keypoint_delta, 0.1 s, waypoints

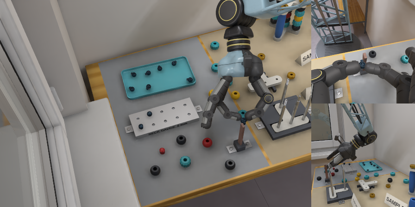R 161 834 596, 0 59 -81, -100 0 0, 7, tips 0 -18 159, 30 94 177, 0 13 160, -30 95 176. Base. Camera 1715, -6 78 62, 100 8 0

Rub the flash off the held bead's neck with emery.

R500506494493500500507500501t500510494i500500500m500484491r500500500 B500500500
